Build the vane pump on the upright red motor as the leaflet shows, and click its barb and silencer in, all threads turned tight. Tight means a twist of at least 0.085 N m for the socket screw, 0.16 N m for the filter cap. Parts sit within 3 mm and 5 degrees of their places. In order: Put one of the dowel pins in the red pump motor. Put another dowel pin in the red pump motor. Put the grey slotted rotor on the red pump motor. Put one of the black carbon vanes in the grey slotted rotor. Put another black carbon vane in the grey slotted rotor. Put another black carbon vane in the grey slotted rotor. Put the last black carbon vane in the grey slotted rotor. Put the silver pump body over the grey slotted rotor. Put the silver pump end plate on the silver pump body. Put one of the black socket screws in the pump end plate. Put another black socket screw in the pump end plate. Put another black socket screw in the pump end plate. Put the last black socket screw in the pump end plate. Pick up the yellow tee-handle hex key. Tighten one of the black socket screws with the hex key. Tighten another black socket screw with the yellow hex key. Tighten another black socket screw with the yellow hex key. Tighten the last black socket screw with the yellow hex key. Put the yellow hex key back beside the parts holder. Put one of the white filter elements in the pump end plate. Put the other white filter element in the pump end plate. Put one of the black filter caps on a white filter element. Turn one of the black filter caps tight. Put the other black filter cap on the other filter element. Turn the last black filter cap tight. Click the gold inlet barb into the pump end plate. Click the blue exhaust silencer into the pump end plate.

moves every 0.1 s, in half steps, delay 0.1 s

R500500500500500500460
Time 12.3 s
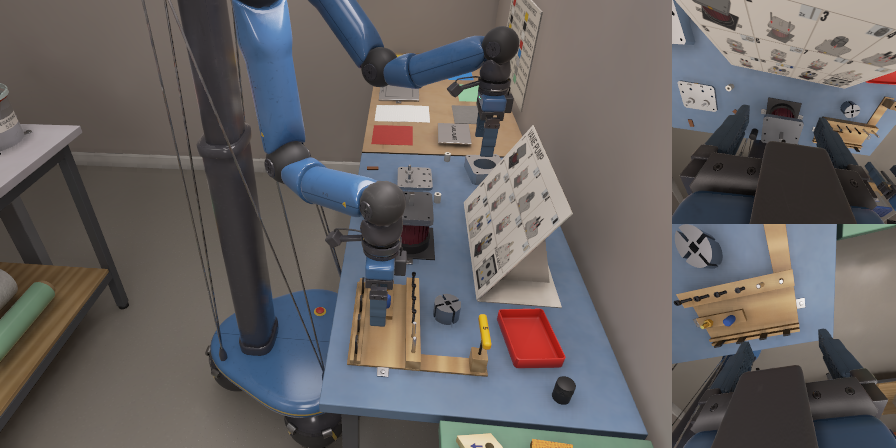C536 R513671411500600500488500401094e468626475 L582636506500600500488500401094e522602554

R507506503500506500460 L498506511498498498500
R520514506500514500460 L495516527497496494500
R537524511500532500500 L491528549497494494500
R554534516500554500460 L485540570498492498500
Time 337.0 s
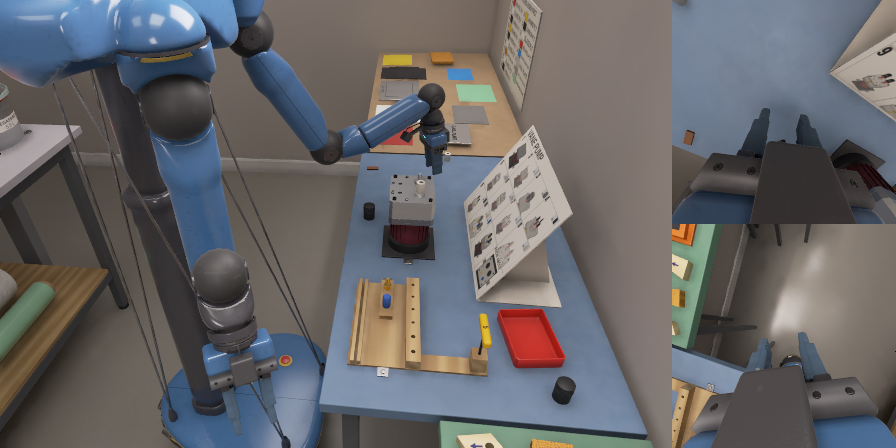C536 R463665345515591461407500464040e433665424 L567687570514599504524500403040e486654547

L533516599508482480500
L533516599508480480500
L533514599508480480500
L534514601511482482500
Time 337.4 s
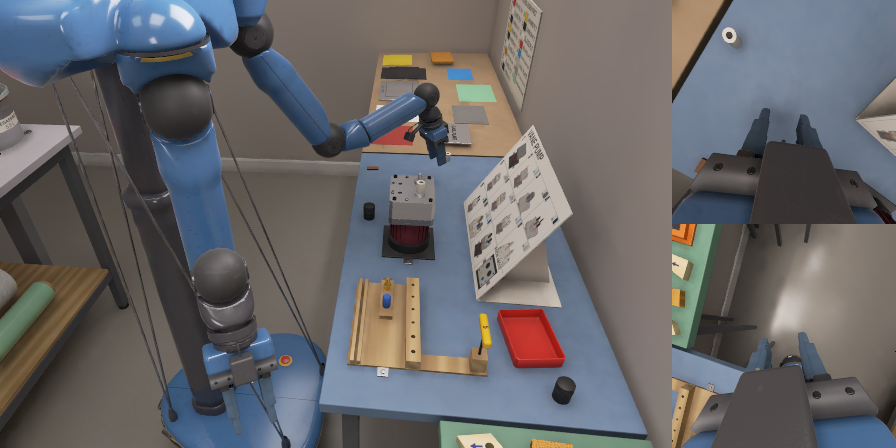C536 R463665345515591461407500464040e433665424 L575691591527596511538500407040e488652554

L531514596509484484500
L526514585508486486500
L522512563504492491500
L515510538503496495500
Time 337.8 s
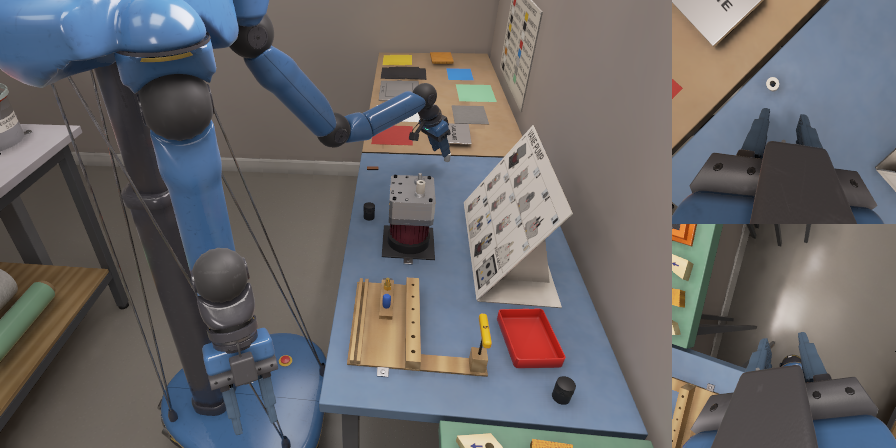C536 R463665345515591461407500464040e433665424 L582694612536591520549500413040e491647561

L507504517
L503500506502498498500
hold
hold
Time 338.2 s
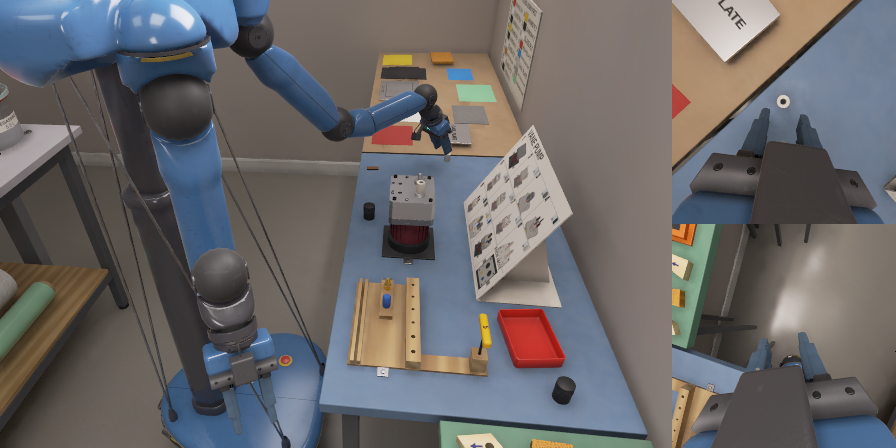C536 R463665345515591461407500464040e433665424 L584695618538590522551500414040e493645564

hold
L505510505
L512520512
L519530517
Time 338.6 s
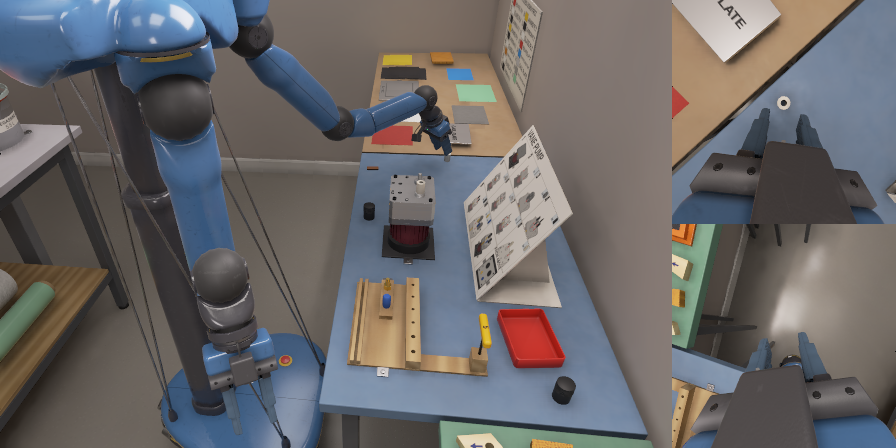C536 R463665345515591461407500464040e433665424 L585697618538590523551500414040e493645564

L521536516
L516534511
L512526508
L507514503
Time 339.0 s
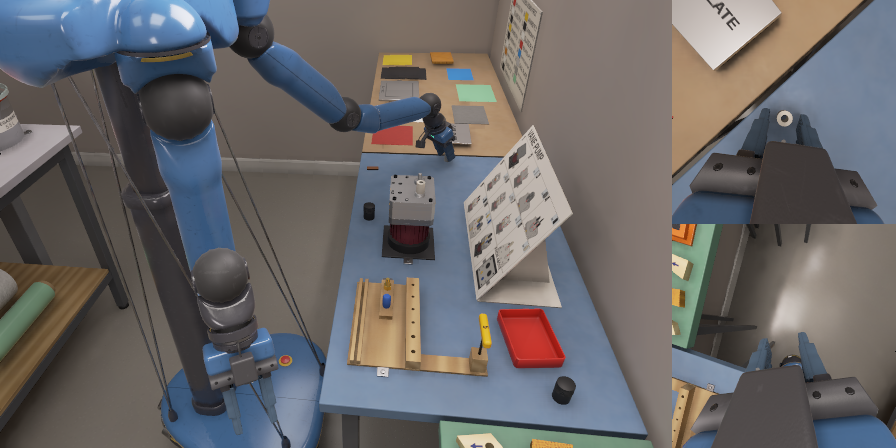C536 R463665345515591461407500464040e433665424 L589705622538590523551500414040e498640567

hold
hold
L500498500500502500477
hold
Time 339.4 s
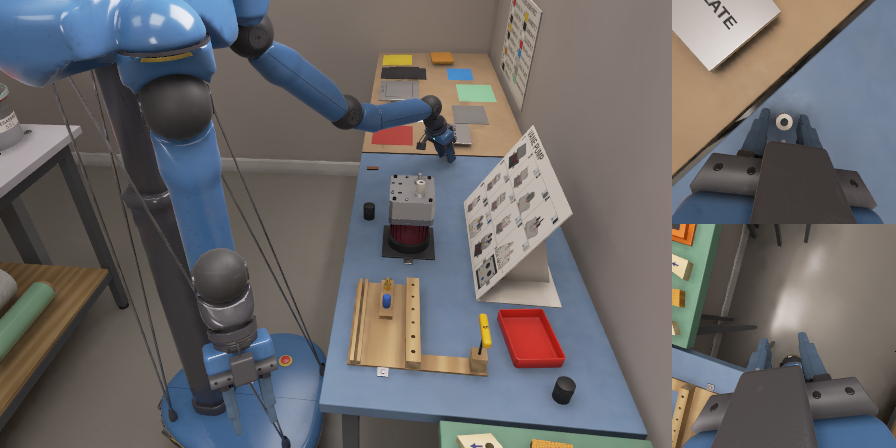C536 R463665345515591461407500464040e433665424 L589706622538590523551500414040e500638568

hold
hold
hold
hold
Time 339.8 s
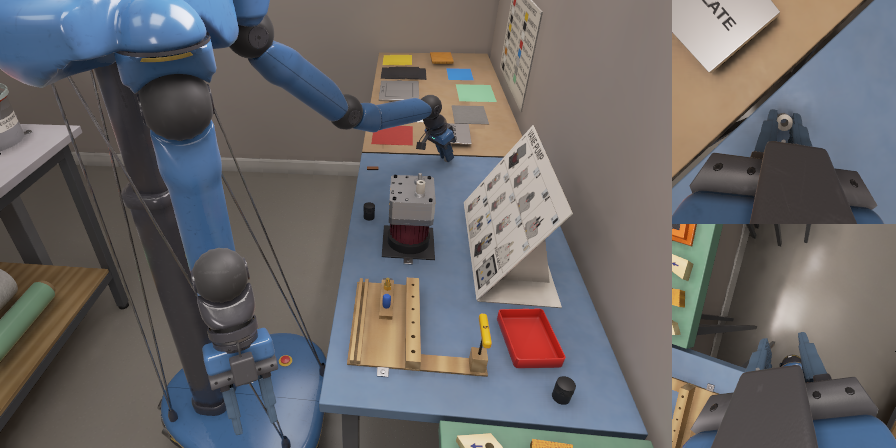C536 R463665345515591461407500464040e433665424 L589706622538590522550500414020e500638568

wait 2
L500488498
L498474492
L497468472500502500500
L496470450500506500500
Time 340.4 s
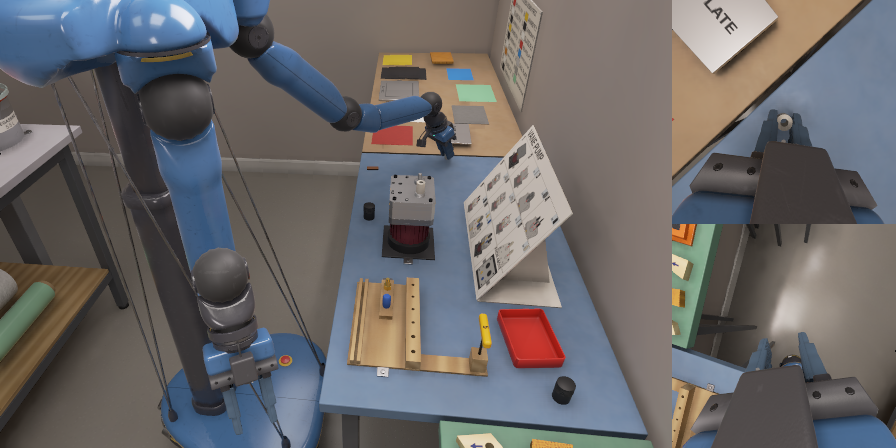C536 R463665346515591461407500464040e433665424 L589702620538590522550500413020e499639567

L496466425500510500500
L494462407498512502500
L493460401498514502500
L493460401498518502500
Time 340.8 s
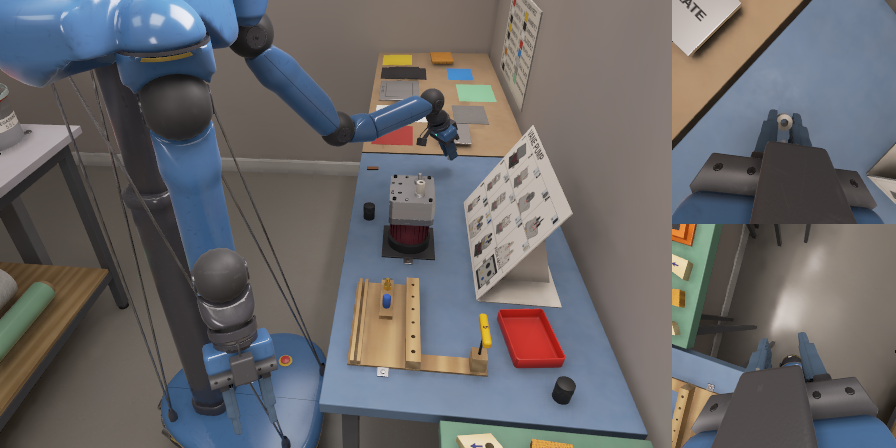C536 R463665345515591461407500464040e433665424 L588694603539590519543500410020e494647559

L493462400498520502500
L495462399498520502500
L493462400498520502500
L493462400500522502500
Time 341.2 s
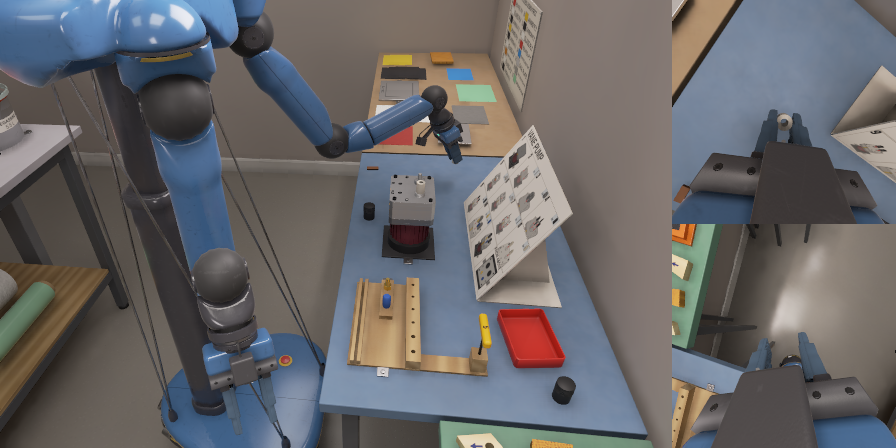C536 R463665345515591461407500464040e433665424 L587685580540591513529500404020e490651550

L494462397500522502500
L494462397498522502500
L493462400498524502500
L493462400498524502500
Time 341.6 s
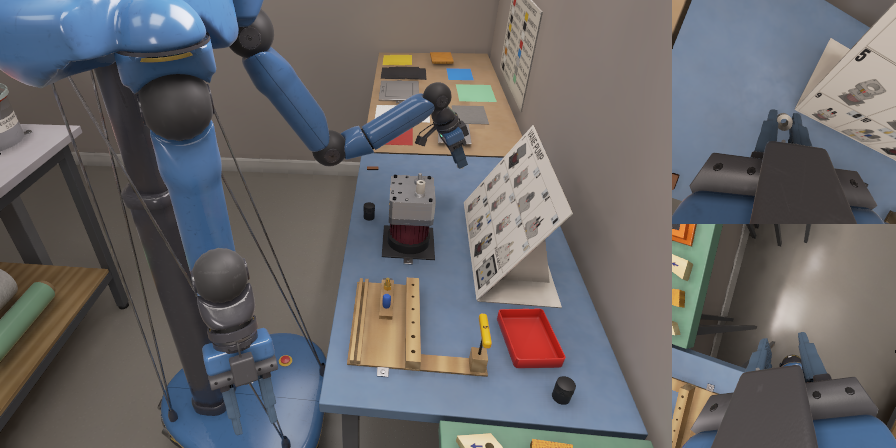C536 R463665345515591461407500464040e433665424 L585677558540591506513501401020e488653543

L493462400498524502500
L493462400498524502500
L493462400500522502500
L493462400500522502500
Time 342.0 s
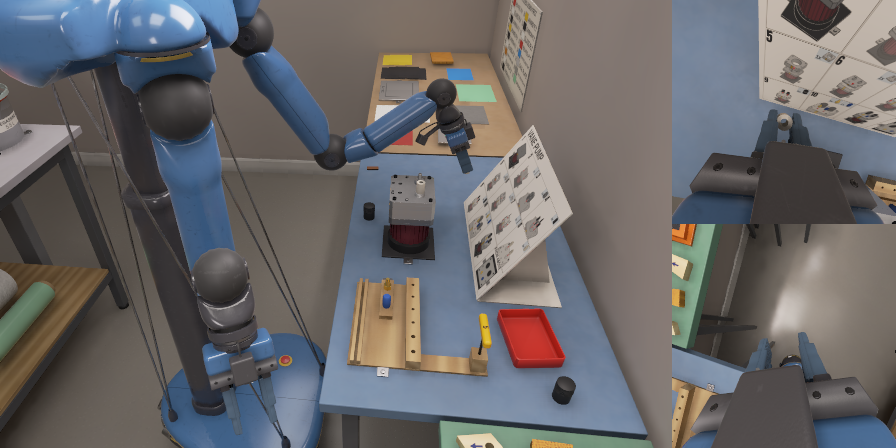C536 R463665345515591461407500464040e433665424 L583668535539592498495500400020e490653536

L493462400498522502500
L493462400498522502500
L491460400500520502500
L491460400500520502500
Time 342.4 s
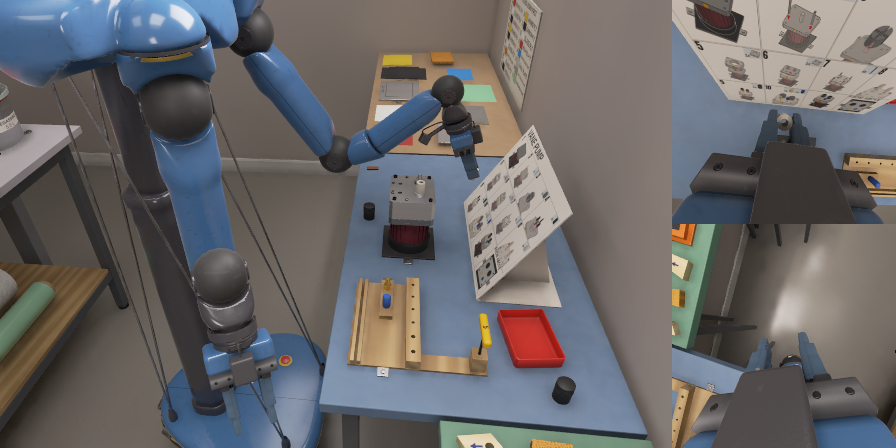C536 R463665345515591461407500464040e433665424 L581660512537593492478500402020e493650528

L491462402500518502500
L492460404500516502500
L492460406498514500500
L492464414498512500500
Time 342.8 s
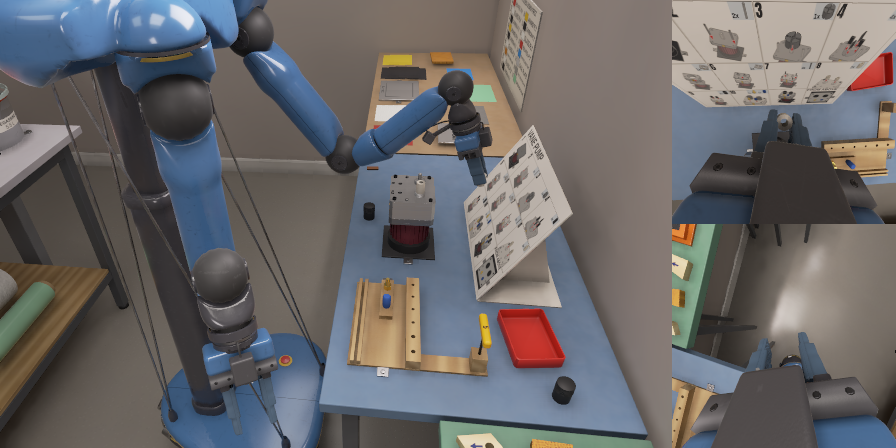C536 R463665345515591461407500464040e433665424 L579651490535593488465501406020e498646518

L494472436500508500500
L496482460500504500500
L499490482
L499496496
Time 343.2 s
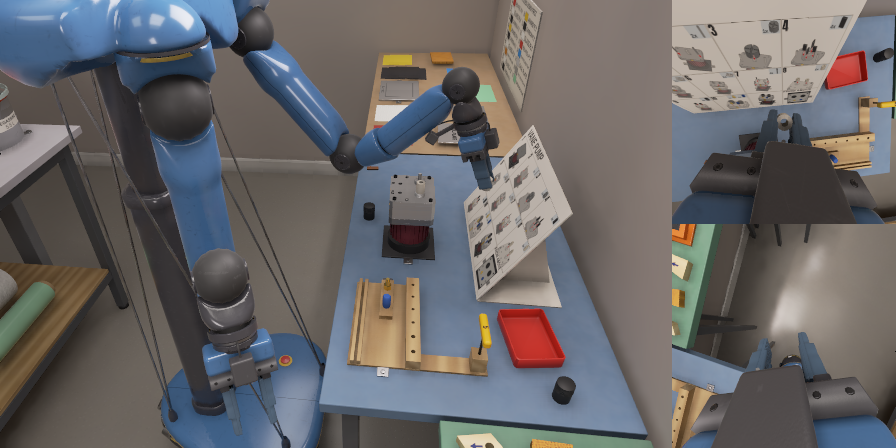C536 R463665345515591461407500464040e433665424 L578646478534593486461501408020e501641511

hold
hold
hold
hold
B499500503
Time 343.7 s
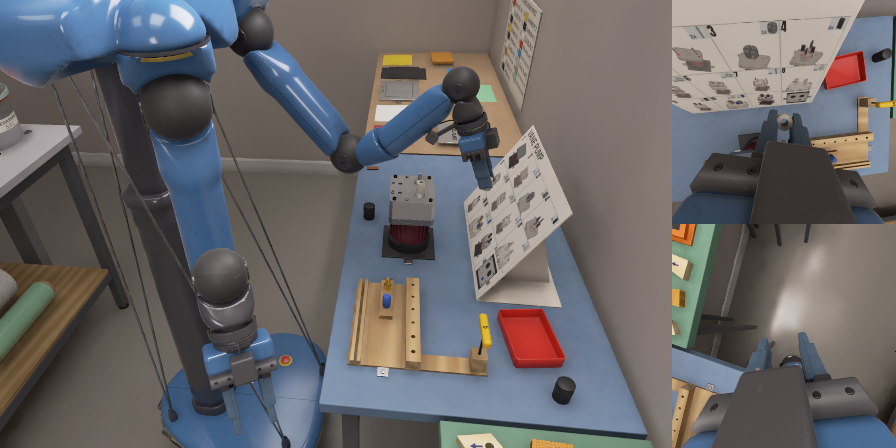C536 R463665345515591461407500464040e433665424 L578645478534593486461500408020e501641510

B498497511
L498500500 B495492521
B492487532
B490483542
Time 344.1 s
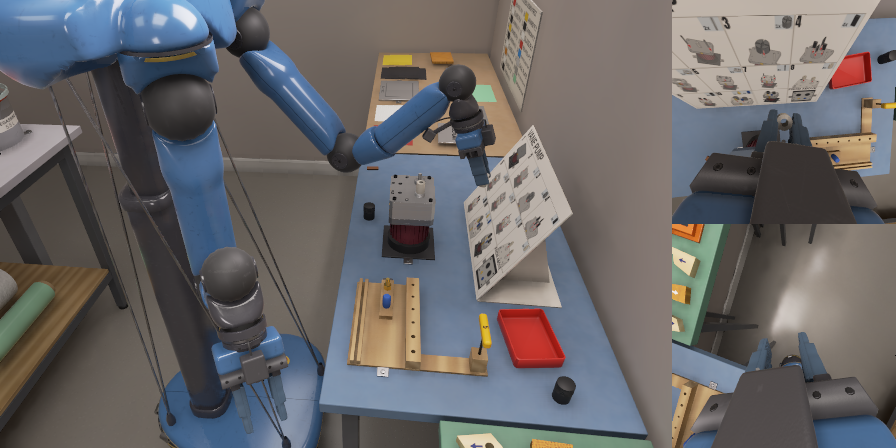C536 R468665346516591462408500460040e434665423 L577646483534593487465500406020e499641512

B488480552
B487477559
B486475565
B485473571
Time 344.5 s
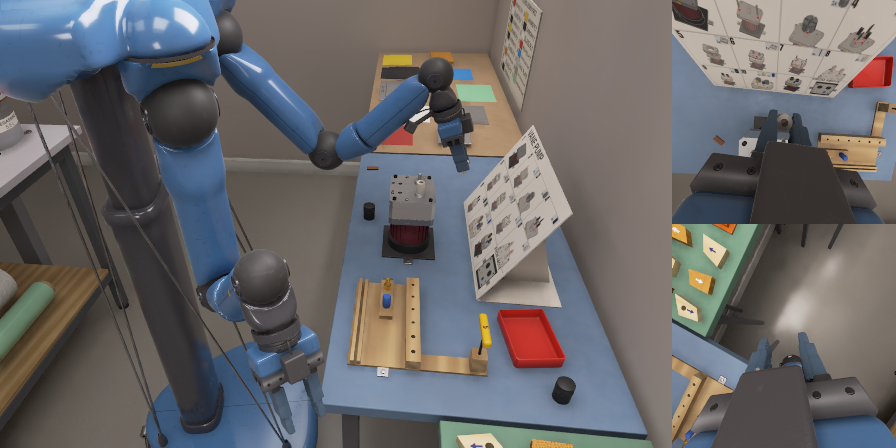C536 R483665347523591465416500445040e437665418 L568645500536593493481500402020e488641516

B484471574
B484470576
B484470576
R500500498 B484472574
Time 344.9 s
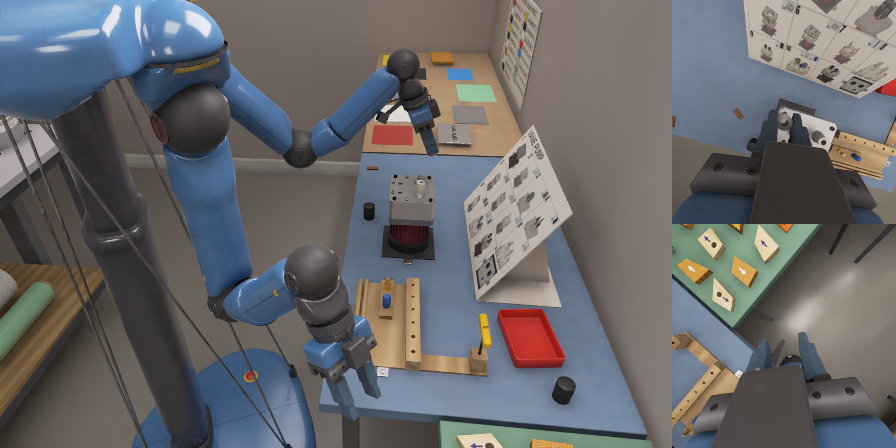C536 R505665353530591472431500427040e443665412 L552645523537593502504500400020e471641519

B485473570
B486475566
B487477559
B489480551
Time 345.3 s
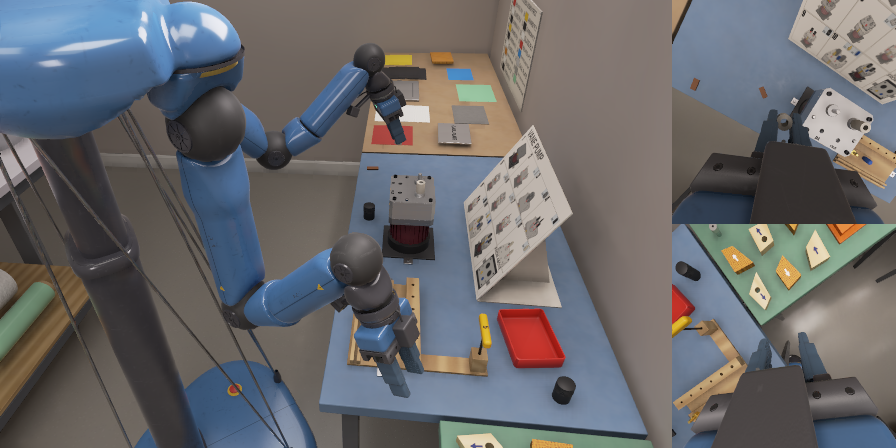C536 R524665364535591479449500414040e451665407 L533645539536593510526500403020e454641518

B491484543
B493488533
B495492522
B497496511
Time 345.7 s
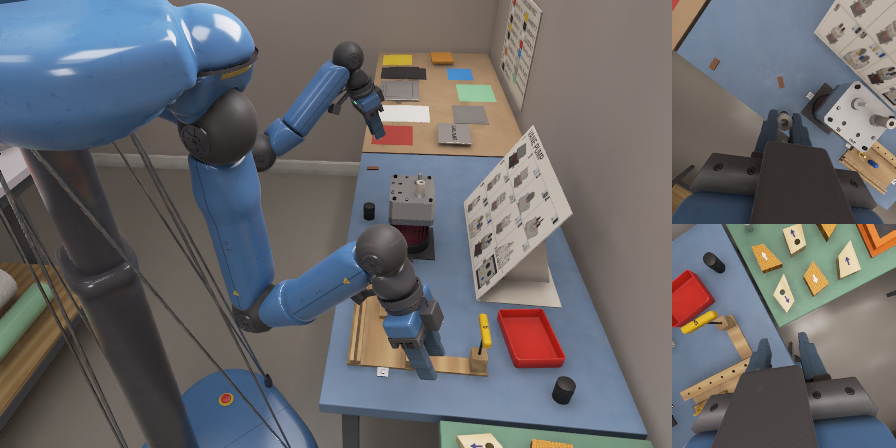C536 R533665371538591483459500409040e456665406 L521645546534593514537500407020e444641515

hold
hold
hold
hold
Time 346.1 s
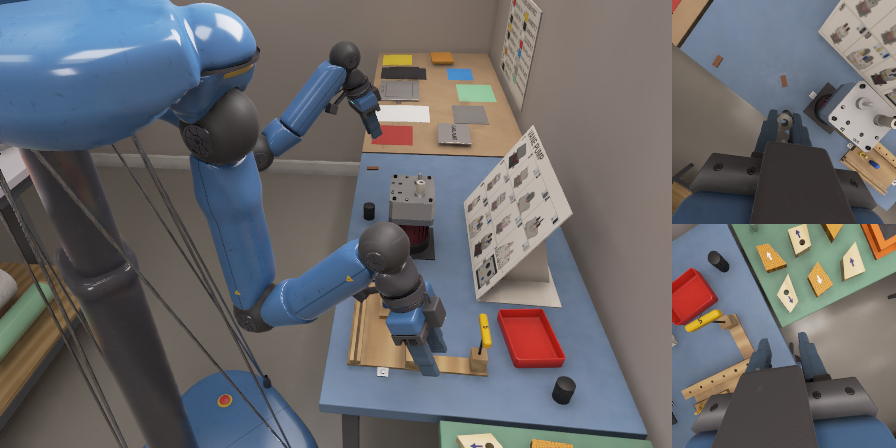C536 R534665372538591483460500408040e457665405 L520645547534593514538500408020e442641515

hold
hold
R500506500e500508500 L500506500e500508500
R500514500e500516500 L500514500e500516500
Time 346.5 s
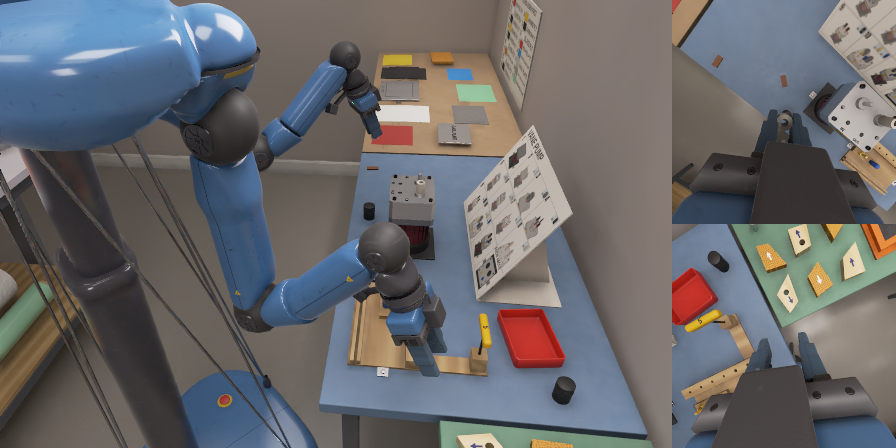C536 R534665372538591483460500408040e457665405 L520646547534593514538500408020e442641515

R500514500e500516500 L500514500e500516500
L500506500
hold
hold
